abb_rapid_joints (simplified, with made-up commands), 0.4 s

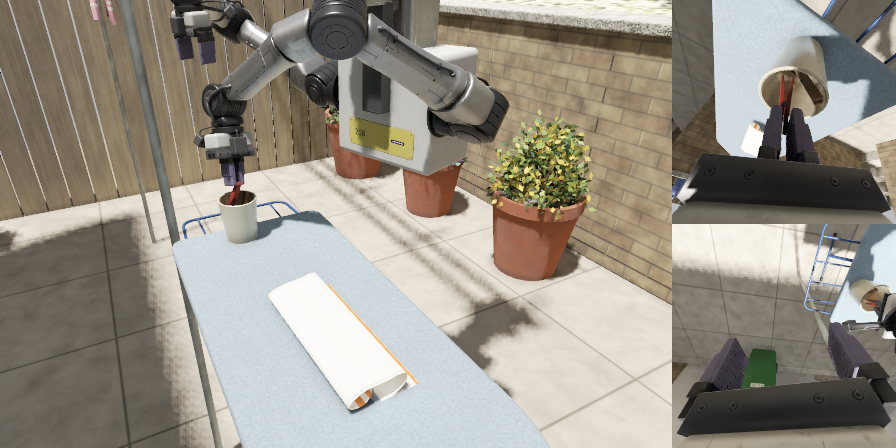R joints 163 69 -128 114 124 -109 43, 342 -389 1250, 0 0 -100, 0 100 0, 94. L joints 129 -18 -125 87 125 -69 171, 444 -124 1024, 18 27 -95, -98 5 -17, 10. Torso joints 294. Base. Camera 974 744 1444, -61 -63 -48, -71 71 -2
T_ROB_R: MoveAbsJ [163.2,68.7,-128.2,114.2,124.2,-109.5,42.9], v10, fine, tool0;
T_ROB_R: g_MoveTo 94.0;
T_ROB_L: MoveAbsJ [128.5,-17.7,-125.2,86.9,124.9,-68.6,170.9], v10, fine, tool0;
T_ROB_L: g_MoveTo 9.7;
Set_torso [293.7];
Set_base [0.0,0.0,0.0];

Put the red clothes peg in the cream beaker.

T_ROB_R: MoveAbsJ [163.2,68.6,-128.2,114.1,124.4,-109.5,42.9], v10, fine, tool0;
T_ROB_L: MoveAbsJ [125.7,-20.6,-129.4,87.3,123.9,-63.5,172.7], v150, fine, tool0;
T_ROB_L: g_MoveTo 6.8;
Set_torso [292.3];
Set_base [0.0,-0.1,0.0];
